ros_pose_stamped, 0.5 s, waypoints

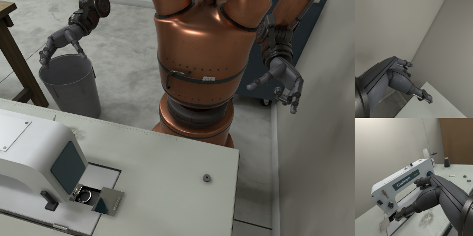R 439 -311 251, 80 50 -33, 53 -85 0, 81, tips 13 -10 103, 18 89 104, 3 90 105, -11 90 102. L 482 209 284, 85 -47 -22, -48 -88 0, 61, tips 13 11 103, 13 -89 104, 5 -37 67, -9 -33 60. Camera 882 100 626, -64 -15 -75, -25 97 2
right_pose: {position: {x: 0.4389, y: -0.3113, z: 0.2509}, orientation: {x: -0.784, y: -0.223, z: -0.557, w: 0.160}}
right_gripper: {position: 0.0806}
right_thumb: {thumb_x: 0.0125, thumb_y: -0.0103, thumb_z: 0.1033}
right_index: {index_x: 0.0178, index_y: 0.0890, index_z: 0.1043}
right_middle: {middle_x: 0.0033, middle_y: 0.0896, middle_z: 0.1053}
right_ring: {ring_x: -0.0106, ring_y: 0.0899, ring_z: 0.1022}
left_pose: {position: {x: 0.4816, y: 0.2088, z: 0.2837}, orientation: {x: 0.756, y: -0.194, z: 0.605, w: 0.157}}
left_gripper: {position: 0.0606}
left_thumb: {thumb_x: 0.0127, thumb_y: 0.0105, thumb_z: 0.1032}
left_index: {index_x: 0.0130, index_y: -0.0887, index_z: 0.1040}
left_middle: {middle_x: 0.0051, middle_y: -0.0368, middle_z: 0.0669}
left_ring: {ring_x: -0.0086, ring_y: -0.0328, ring_z: 0.0601}

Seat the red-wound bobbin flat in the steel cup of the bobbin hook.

right_pose: {position: {x: 0.4391, y: -0.3113, z: 0.2363}, orientation: {x: -0.784, y: -0.223, z: -0.557, w: 0.160}}
left_pose: {position: {x: 0.4818, y: 0.2087, z: 0.2691}, orientation: {x: 0.756, y: -0.194, z: 0.605, w: 0.157}}
left_gripper: {position: 0.0608}
left_thumb: {thumb_x: 0.0126, thumb_y: 0.0103, thumb_z: 0.1033}
left_index: {index_x: 0.0138, index_y: -0.0890, index_z: 0.1043}
left_middle: {middle_x: 0.0051, middle_y: -0.0368, middle_z: 0.0619}
left_ring: {ring_x: -0.0086, ring_y: -0.0338, ring_z: 0.0561}
